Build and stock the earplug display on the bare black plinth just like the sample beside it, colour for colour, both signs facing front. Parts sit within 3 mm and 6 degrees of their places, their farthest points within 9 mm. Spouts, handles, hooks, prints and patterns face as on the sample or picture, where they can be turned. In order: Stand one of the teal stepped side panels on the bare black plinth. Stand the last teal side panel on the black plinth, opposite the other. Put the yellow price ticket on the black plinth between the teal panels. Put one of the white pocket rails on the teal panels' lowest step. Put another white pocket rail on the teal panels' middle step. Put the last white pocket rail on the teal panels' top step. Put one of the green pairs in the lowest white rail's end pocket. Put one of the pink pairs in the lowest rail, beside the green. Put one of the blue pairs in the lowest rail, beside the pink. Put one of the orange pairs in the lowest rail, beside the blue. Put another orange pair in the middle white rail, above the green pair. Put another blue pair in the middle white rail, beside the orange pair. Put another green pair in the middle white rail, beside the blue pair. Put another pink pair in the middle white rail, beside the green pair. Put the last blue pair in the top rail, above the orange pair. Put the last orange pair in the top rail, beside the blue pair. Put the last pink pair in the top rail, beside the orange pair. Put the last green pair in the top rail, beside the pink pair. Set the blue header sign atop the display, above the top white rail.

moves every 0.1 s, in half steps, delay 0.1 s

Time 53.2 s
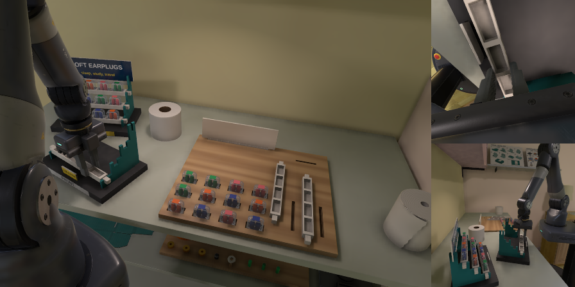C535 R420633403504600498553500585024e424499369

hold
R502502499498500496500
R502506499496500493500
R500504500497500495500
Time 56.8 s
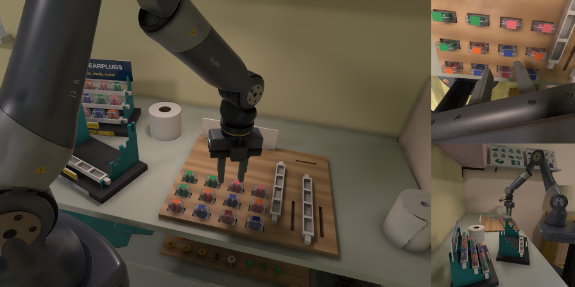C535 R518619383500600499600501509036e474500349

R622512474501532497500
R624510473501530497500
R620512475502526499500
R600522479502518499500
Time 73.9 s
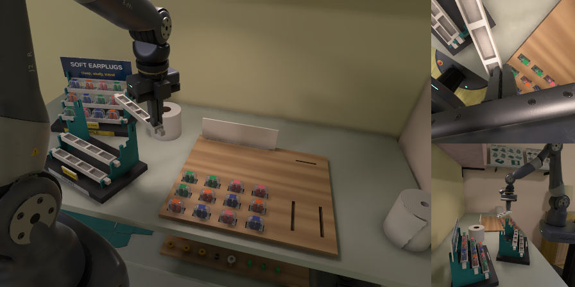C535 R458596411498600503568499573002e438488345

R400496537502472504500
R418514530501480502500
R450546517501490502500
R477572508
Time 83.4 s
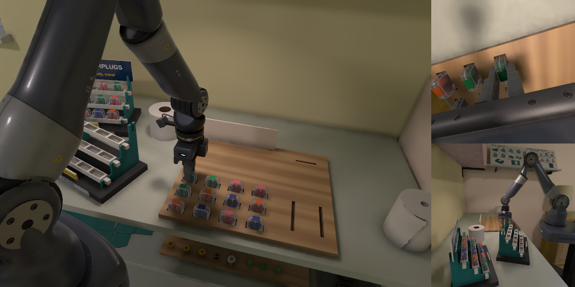C535 R486635406500600501523499597015e462504368

R488426499
R462420505500502500500
R433426511500506500500
R408434515500508500500
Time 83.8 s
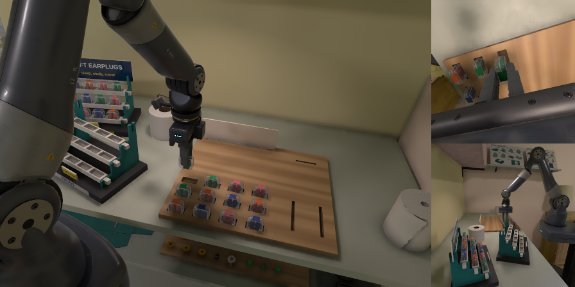C535 R480619407500600501524499597015e452495358

R392438514500510500500
R389440516500512500500
R389442516499512503500
R388452514499512503500
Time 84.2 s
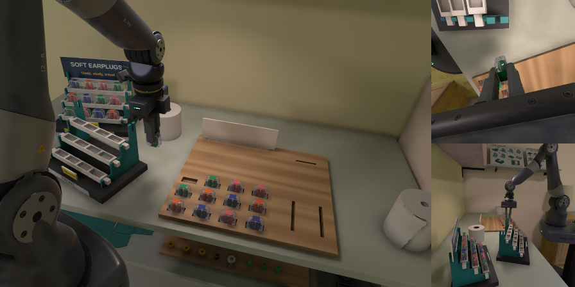C535 R457606410501600501532499595015e439489350

R380462516501514502500
R379490519501516502500
R381516518499516503500
R381532518499514503500
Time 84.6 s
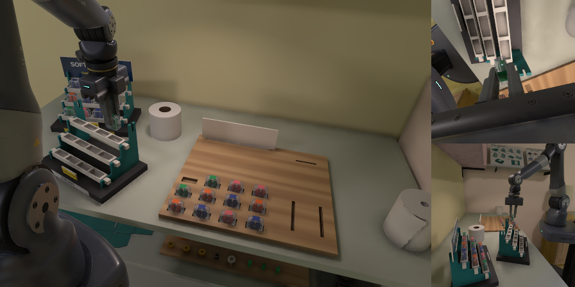C535 R430600414500600501542499591015e430489350

R381538518501514502500
R381542518501512502500
R392544514501510502500
R418558512
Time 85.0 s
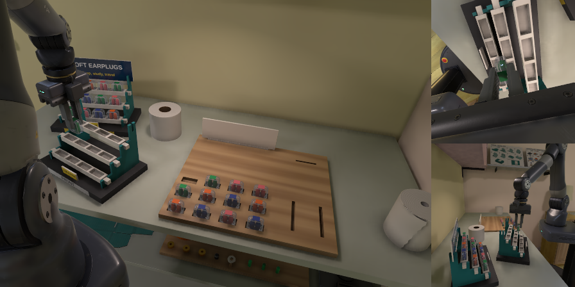C535 R404608418500600501550499586015e420494359

R449570507501504502500
R479562502
R496546500
R502524499
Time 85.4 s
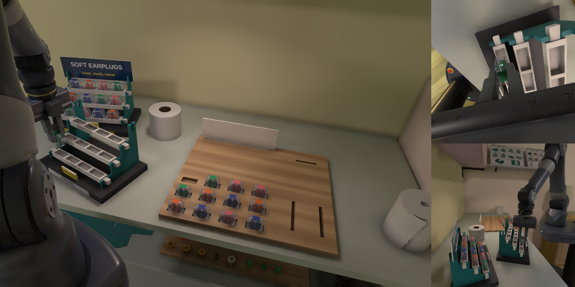C535 R395622419500600501553499585015e414500368

R502508499
hold
hold
R501502497
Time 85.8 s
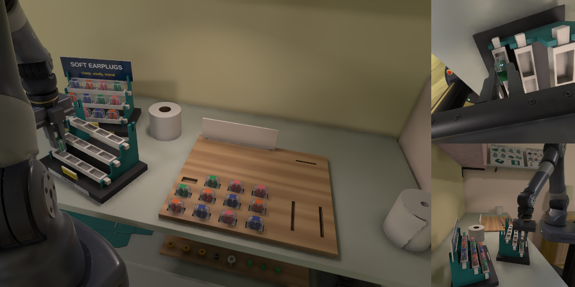C535 R395624420500600501553499585015e414500369

R499506498
R499510498
R502510499
R501512497
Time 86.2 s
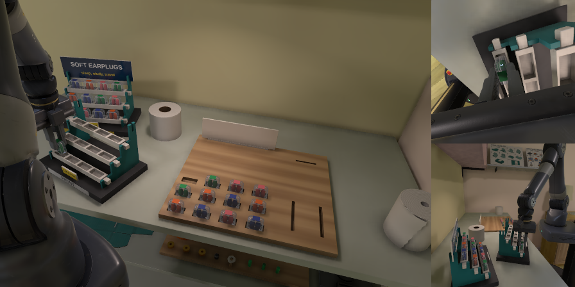C535 R395626419500600501553499585015e413501370

R501514497
R501514497
R502512499
R502506499
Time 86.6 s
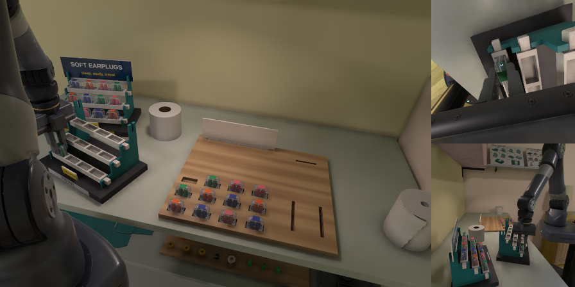C535 R394629419500600501553499585015e412503372

hold
hold
R500500500
R498498501
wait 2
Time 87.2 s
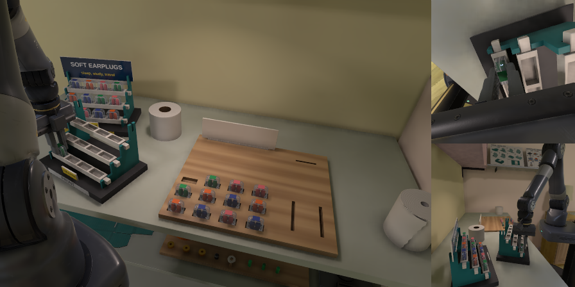C535 R394629420500600501553499585015e412503372

hold
R503500496
hold
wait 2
R502498499500500500506
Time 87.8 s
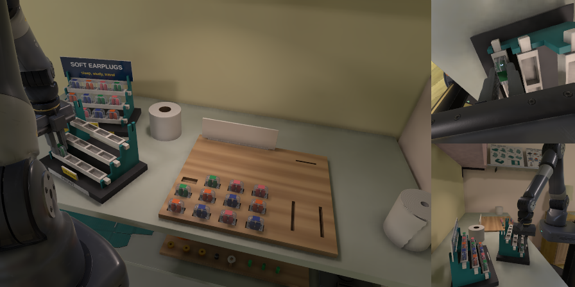C535 R394629419500600501553499585015e412503372

hold
hold
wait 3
R502484499
R502466499
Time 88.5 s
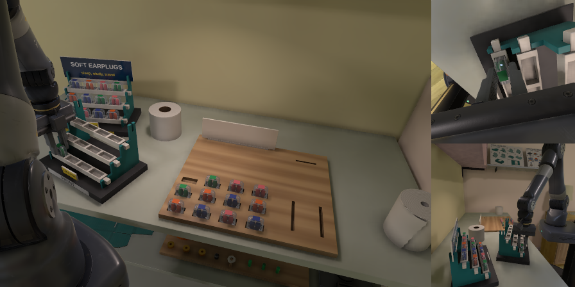C535 R394629419500600501553499585021e413502371

R502444499
R504428498
R518428488
R540446472500498500507
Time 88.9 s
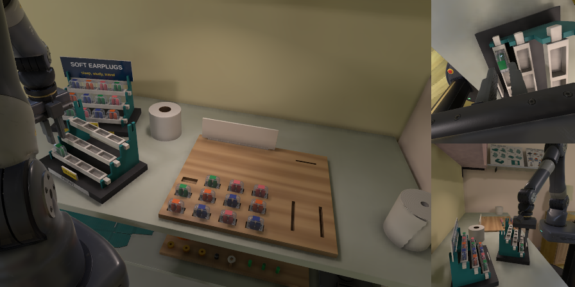C535 R395616419499600502553499585021e417496362

R569474454500496500500
R594496443500494500500
R609506440499492498500
R616508441499492498500
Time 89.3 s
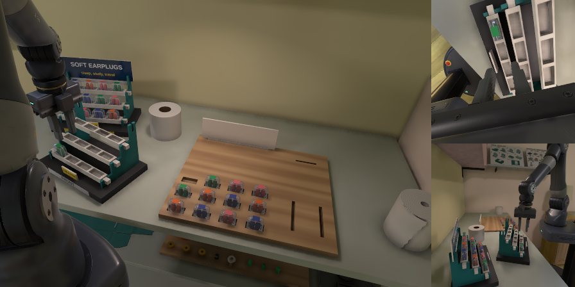C535 R412611409499600502550499587028e426490352

R620508445500490500500
R621508454500490500500
R623508462499488498500
R627510466499488498500
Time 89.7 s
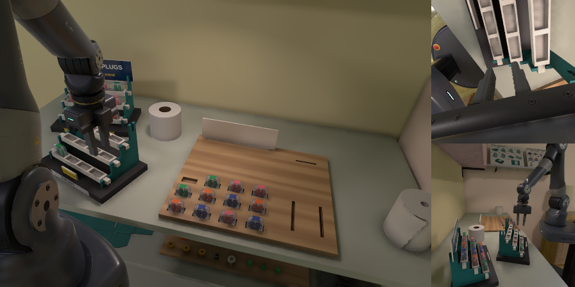C535 R438613398499600502543499590028e435488346

R628510473499488498500
R632510480499488498500
R632510489499488498500
R632510493499488498500
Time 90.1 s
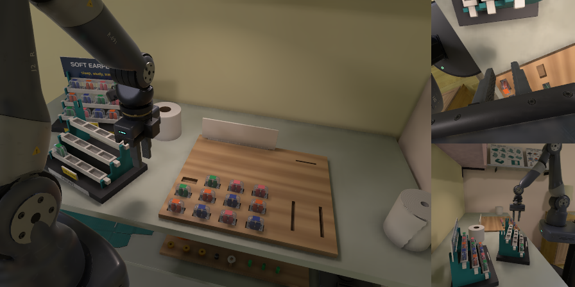C535 R465615393499600501535499594028e446490348

R634510501501488497500
R629510508501490497500
R628510516499492498500
R626512519499492498500
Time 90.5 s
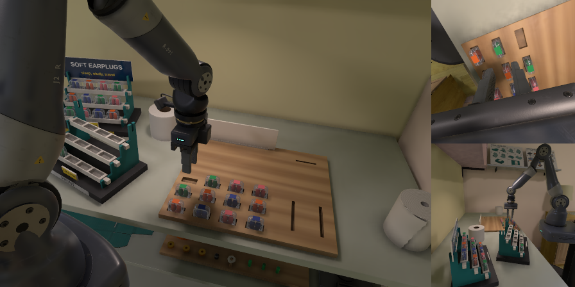C535 R494617394499600501527499596028e461496353

R611522521499494498500
R593530521501496497500
R555536514501496497500
R523538506
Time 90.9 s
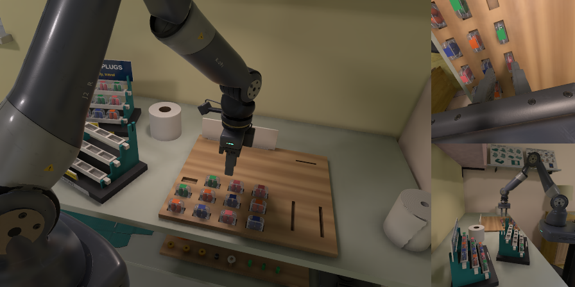C535 R516622398500600501523499597028e474504359

R506524503
hold
hold
hold
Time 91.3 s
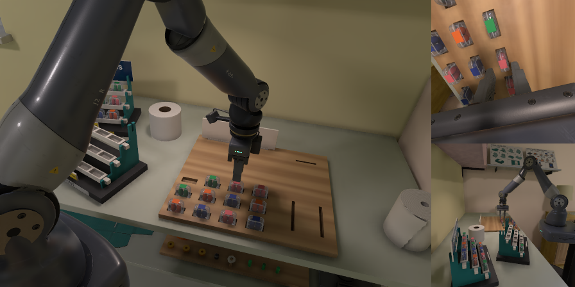C535 R518627399500600501522499597028e476506360

hold
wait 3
R497512499
R499524498
R499530498
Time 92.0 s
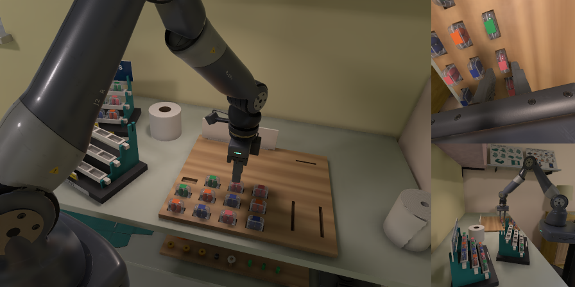C535 R517629399500600501522499597028e477508361

R502532499500502500500
R500530500
R499524498500500500497
R499514498500500500496
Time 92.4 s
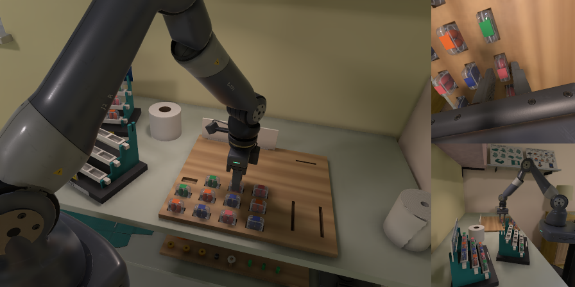C535 R518636399500600501523499597027e480511364

R499508498
R500502500500500500497
hold
R499498498500500500497
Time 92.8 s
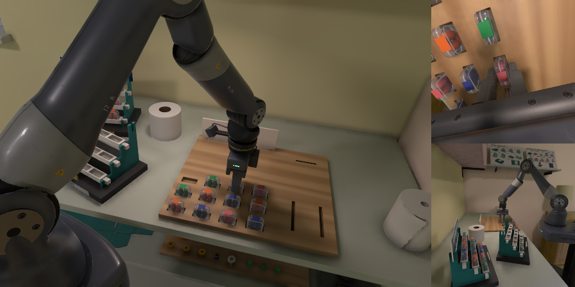C535 R518637399500600500523500597021e480512364

hold
R499498498500500500497
hold
R500496500500500500497
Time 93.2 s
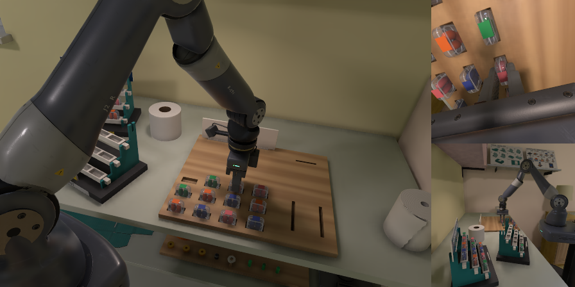C535 R518637399500600500523500597016e480512364

R500486500
R497470499
R497446499500500500496
R496430500500502500509
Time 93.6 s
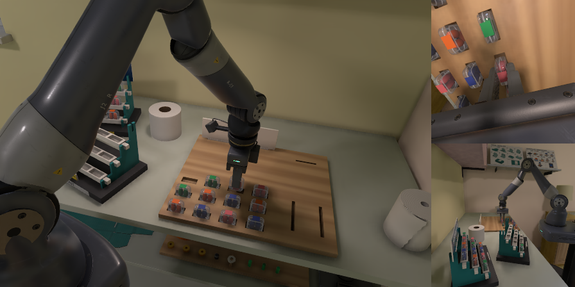C535 R517631399500600500523500597015e477508362

R480424501
R457434505500502500500
R426450510500504500500
R396466512500506500500
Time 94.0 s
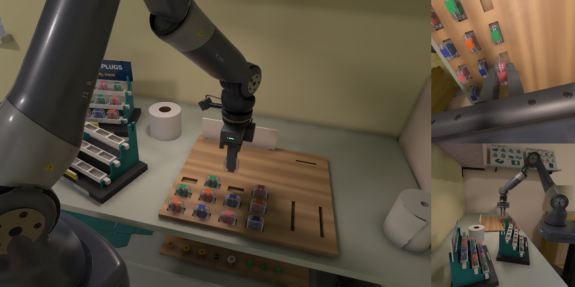C535 R508616400500600500525500597015e466499357

R382474513500508500500
R379476515501510502500
R381476515501510502500
R379476515501510502500
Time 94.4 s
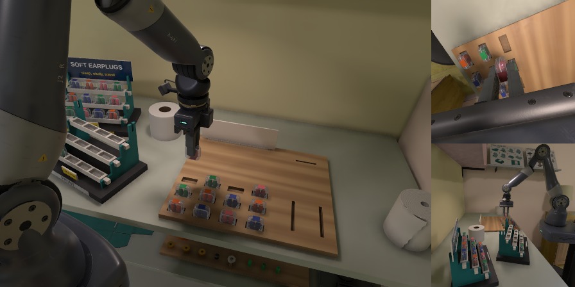C535 R482611404501600501532499595016e451493353

R379476515501512502500
R381478515499512503500
R377478516499512503500
R375480517501512502500
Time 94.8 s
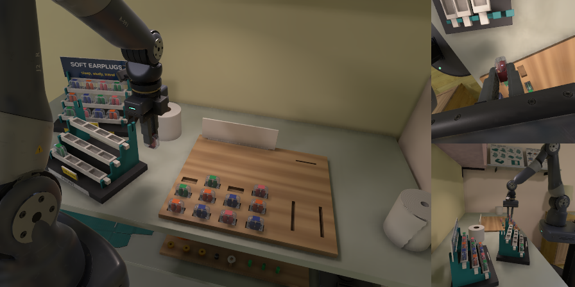C535 R455606407500600500540500592016e439489349

R377488516501512502500
R375496517501512502500
R380508516501510502500
R380520516501510502500
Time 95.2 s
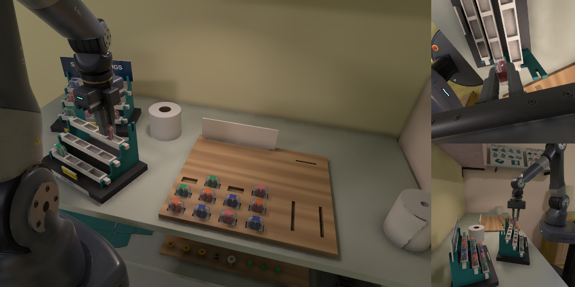C535 R427605410500600501548499588016e430489349

R388528514501508502500
R397536514499506503500
R428552509
R460568505501502502500
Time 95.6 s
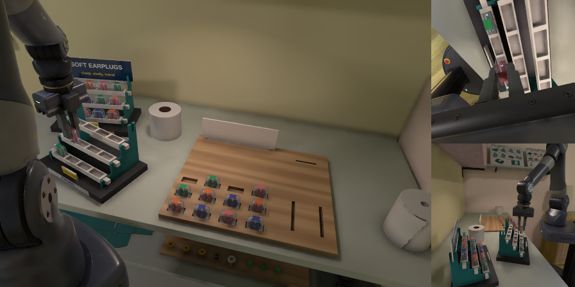C535 R406614413500600500552500586016e421493358

R485564501
R498546501
R502522499
hold
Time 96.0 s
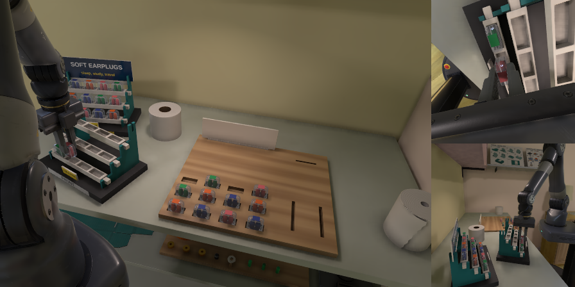C535 R404624413499600501552500585016e419497366

R502500499
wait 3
R502498499
hold
R504498498
hold
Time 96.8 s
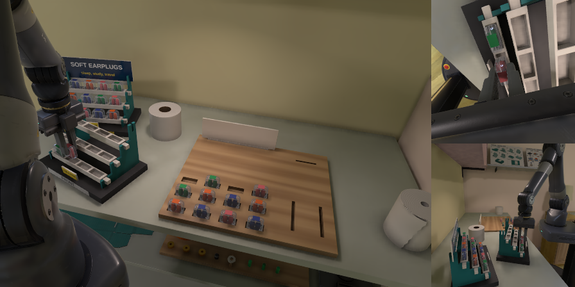C535 R405624413499600501552500585016e419497366

hold
hold
R500502500
R500506500
R502508499
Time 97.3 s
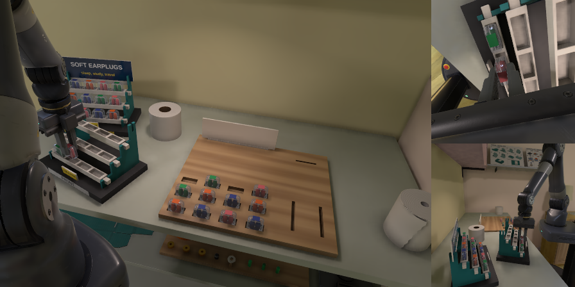C535 R405625413499600501552500585016e418498366

R501510497
R501512497
R502514499
R502514499
